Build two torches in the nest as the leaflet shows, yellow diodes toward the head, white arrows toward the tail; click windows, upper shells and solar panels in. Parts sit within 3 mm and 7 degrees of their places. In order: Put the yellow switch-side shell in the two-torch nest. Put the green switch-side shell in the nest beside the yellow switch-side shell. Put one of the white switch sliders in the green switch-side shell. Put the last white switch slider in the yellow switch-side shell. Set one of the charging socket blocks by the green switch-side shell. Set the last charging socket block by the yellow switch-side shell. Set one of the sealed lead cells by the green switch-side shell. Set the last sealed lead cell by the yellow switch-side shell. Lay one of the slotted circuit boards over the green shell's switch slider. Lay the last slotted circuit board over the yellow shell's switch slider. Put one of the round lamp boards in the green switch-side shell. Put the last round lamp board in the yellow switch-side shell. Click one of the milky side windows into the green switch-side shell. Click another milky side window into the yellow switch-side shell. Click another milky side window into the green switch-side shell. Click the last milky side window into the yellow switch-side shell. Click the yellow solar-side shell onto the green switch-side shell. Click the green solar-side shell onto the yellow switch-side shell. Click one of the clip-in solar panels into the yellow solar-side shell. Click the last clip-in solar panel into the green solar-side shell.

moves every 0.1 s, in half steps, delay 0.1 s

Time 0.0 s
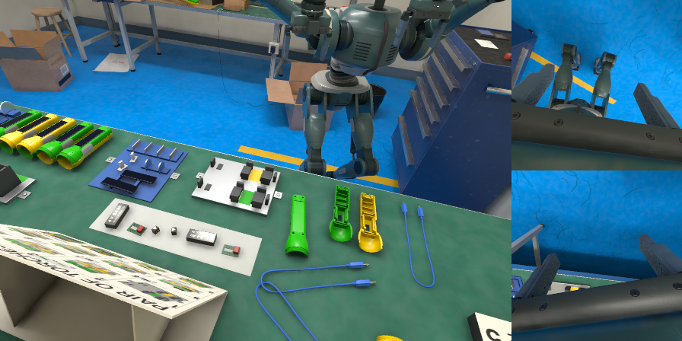C542 R547583479500600500599500510110e505544539 L633568479500600501401500490110e699527510

hold
B501499499
B504496498
B509493496
B513489493
B517485490
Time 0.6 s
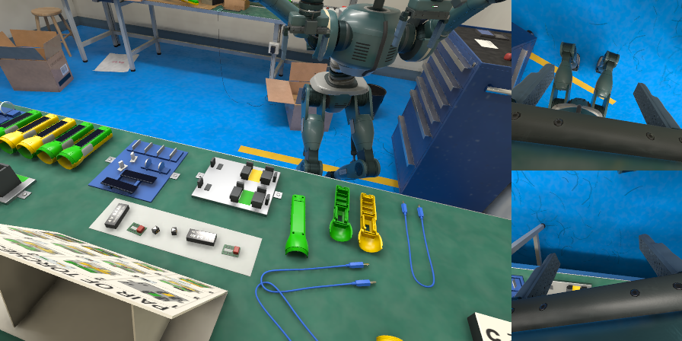C542 R543582476500600500600500509110e502544537 L630568475500600501400500491110e696527506

B521481488
B524478487
B528476485
B531473483
B533470481
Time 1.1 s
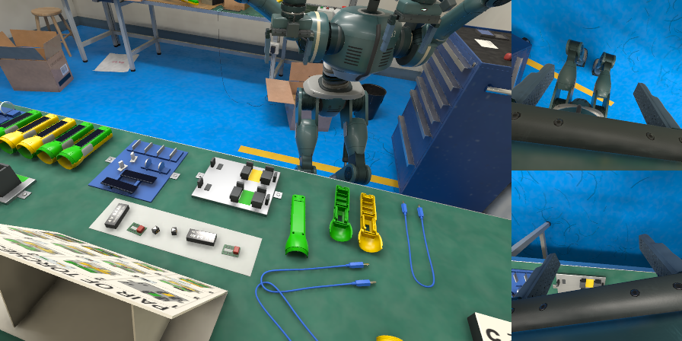C542 R528582466500600500600500504110e490544528 L614568460500600501400500496110e682527487

B535468480
B538466479
B540464478
B542462477
B543462476
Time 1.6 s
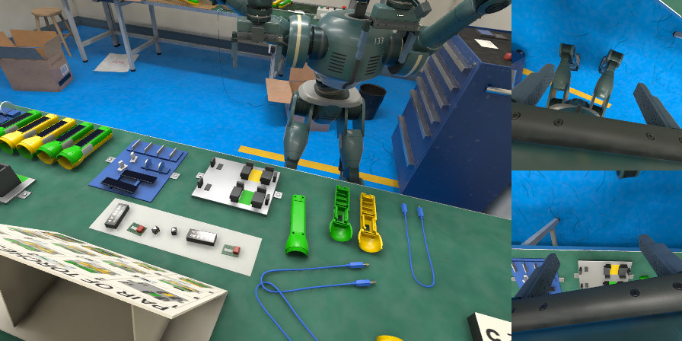C542 R502583451500600500600500495110e469544517 L587568439500600501400500505110e657527460

B543461476
B543461476
B544460476
B543461476
B542462476
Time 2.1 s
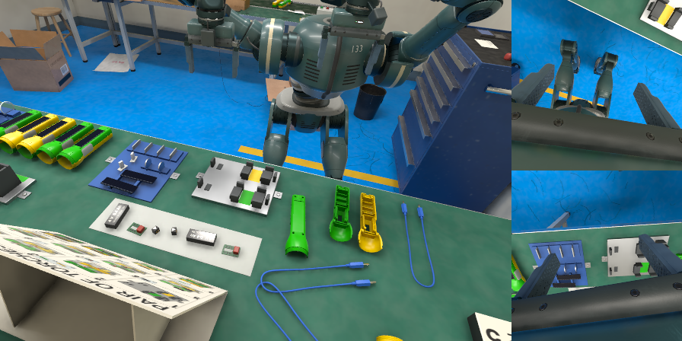C542 R472583438500600500599500486110e446544506 L556568418500600501401500514110e628527432

B541463477
B539465478
B537467479
B535469481
B532471483
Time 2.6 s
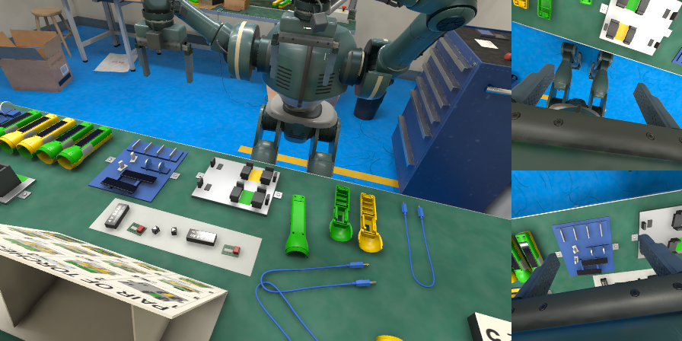C542 R445583428500600500598500478110e424544499 L526568401500600501402500522110e599527410

B529474484
B525477485
B522481487
B519484490
B515487492
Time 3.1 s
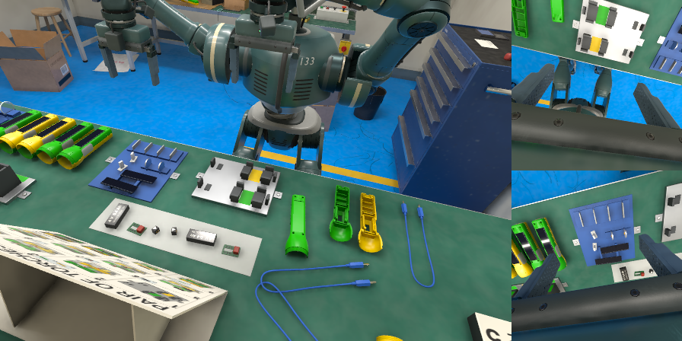C542 R427583424500600500596500473110e410544495 L507568392500600501404500527110e580527397

B510491494
B506495497
hold
hold
hold
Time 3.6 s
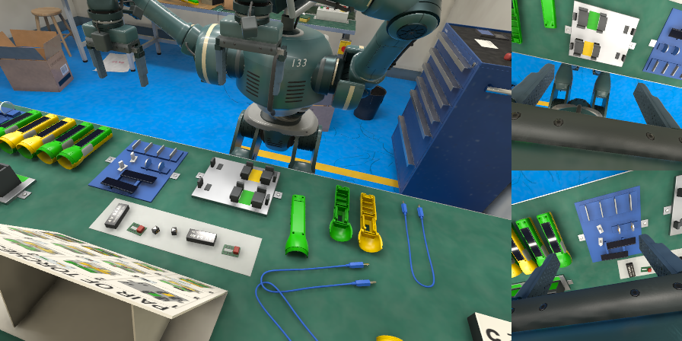C542 R423583423500600500596500472110e407544494 L503568390500600501404500528110e576527394

hold
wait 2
R498500501
R495500503500502500500
R491502504499504498500
R486504507497508497500e499510514
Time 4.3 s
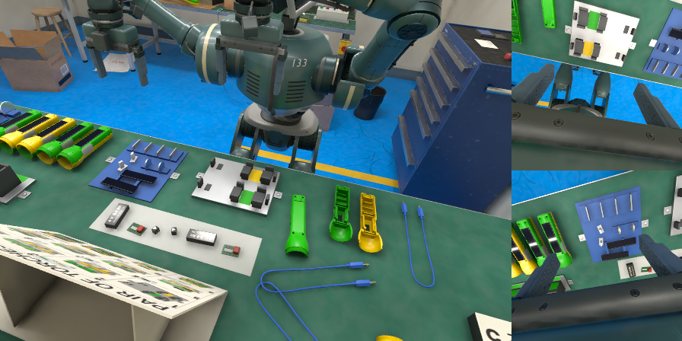C542 R422583423500600500596500471110e407544494 L503568390500600501404500528110e576527394

R481506510497510497500e500510518
R481506512497510497500e497514520
R477510511497510495500e495520521
R474514512496512493500e494524523
R472516514496514493500e494528525
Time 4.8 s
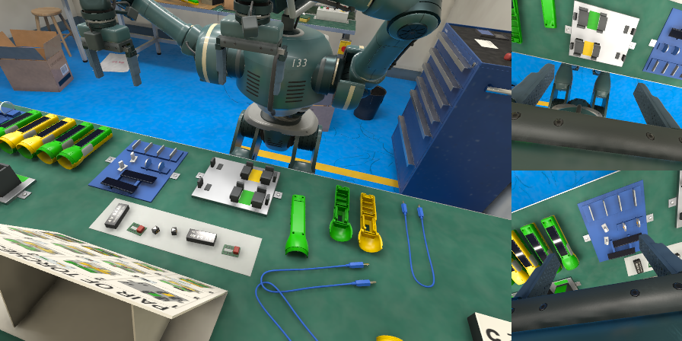C542 R417585426504600496592495462110e406550501 L503568390500600501404500528110e576527394

R474518514496514493500e492532523
R474524512496514491500e490538522
R475528510495514488500e491542520
R478530507495512488500e490544516
R483534504497510489500e489544510
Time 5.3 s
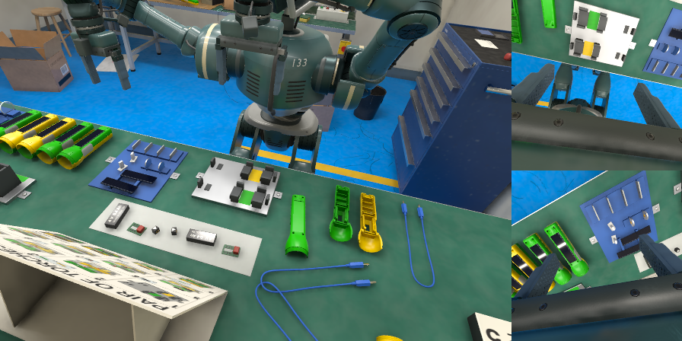C542 R410590429512599491586485452110e404558506 L503568390500600501404500528110e576527394

R488538499497510489500e488548505
R491540494497508489500e488550499
R497540489499504487500e486550490
R502540482499502489500e485548484
R508538477500500492500e486542480
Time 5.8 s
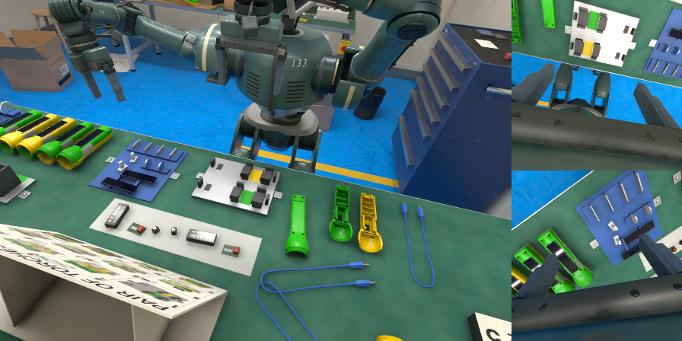C542 R407601427524596486579472446110e400574505 L503568390500600501404500528110e576527394

R511536474500498492500e486536474
R514534468502498492500e487532468
R519530466503496497500
R521526466502492499500
R521522464502492500500e490518456
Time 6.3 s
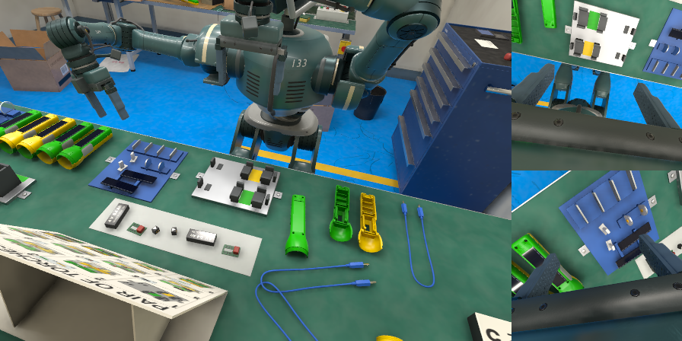C542 R411611419530595488579468448110e396583496 L503568390500600501404500528110e576527394

R519518464503492505500e492504457 Le500496498
R519514466504492507500e494494457 Le500502498
R517508465503492511500e495488453 Le500504502
R517506465505492512500e497484454
R511502472505494512500e500482459
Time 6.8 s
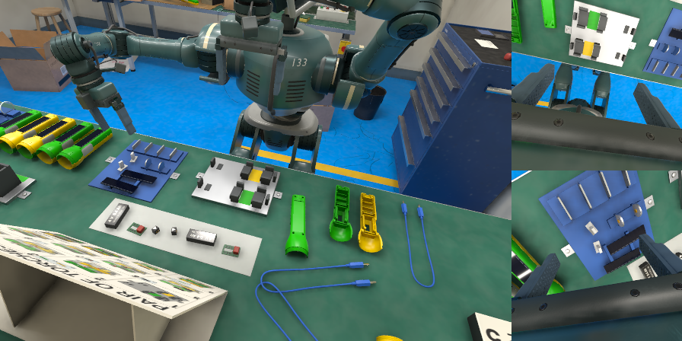C542 R416615410525597493584475453110e394582484 L503568390500600501404500528110e576527394

R508502477505494514500e500480467
R503498480502496515500e503474472
R500496482502496515500e502476474
R498494485503498513500e503474480
R497496489503498513500e502476482
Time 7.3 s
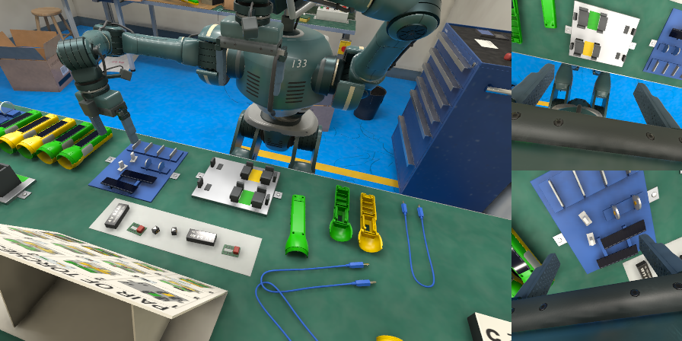C542 R417614404513599498589488456110e395575476 L503568390500600501404500528110e576527395

R494494490501498513500e503478486
R496494493501498511500e504476491
R493492494502500509500
R495494495502500509500
R495496497500500506500
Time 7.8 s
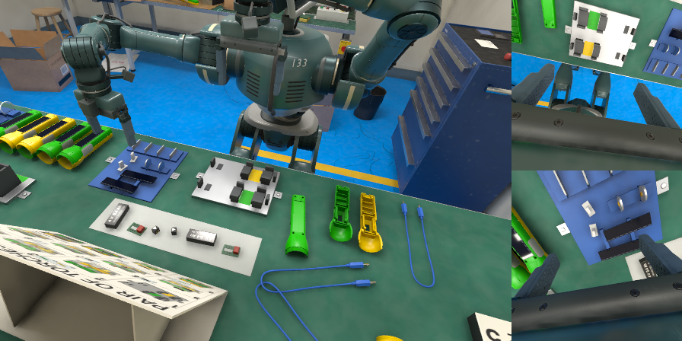C542 R416613402503600500590498456110e396570473 L503568390500600501404500528110e576527394

R498498500501500504500e502488500
R498498500e502490500
hold
R500500500
hold
